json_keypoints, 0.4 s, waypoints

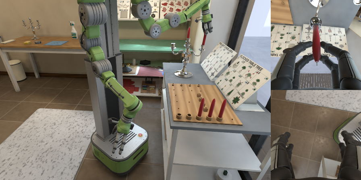R 340 -328 678, -20 -34 -92, -75 66 -8, 126, tips 18 -74 147, 18 74 147, -18 74 147, -18 -74 147. L 375 733 1124, 23 22 -95, -62 78 3, 16, tips 19 17 146, 18 -15 146, -18 -7 143, -18 7 143. Base. Camera 850 -750 1379, -57 66 -49, 76 65 -1
{"right": {"points": [364.7, -286.7, 788.0, 395.2, -375.7, 683.7, 285.4, -280.0, 672.2], "thumb": [18.4, -73.9, 146.6], "index": [18.4, 73.8, 146.7], "middle": [-18.4, 73.7, 146.7], "ring": [-18.4, -73.7, 146.7]}, "left": {"points": [347.9, 706.7, 1238.1, 364.3, 746.8, 1124.8, 386.5, 718.8, 1123.8], "thumb": [18.6, 16.6, 146.1], "index": [18.4, -15.2, 145.9], "middle": [-18.4, -6.5, 142.6], "ring": [-18.4, 6.5, 142.6]}, "base": [0.0, 0.0, 0.000]}

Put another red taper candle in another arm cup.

{"right": {"points": [364.7, -287.0, 787.9, 395.2, -375.9, 683.5, 285.4, -280.2, 672.1], "thumb": [18.4, -73.8, 146.7], "index": [18.4, 73.6, 146.7], "middle": [-18.4, 73.6, 146.7], "ring": [-18.4, -73.6, 146.7]}, "left": {"points": [347.8, 706.3, 1230.1, 368.7, 740.6, 1116.6, 381.7, 724.1, 1116.0], "thumb": [18.6, 8.3, 143.1], "index": [18.4, -3.0, 141.4], "middle": [-18.4, -3.6, 141.0], "ring": [-18.4, 3.6, 141.0]}, "base": [-0.1, 0.1, 0.000]}
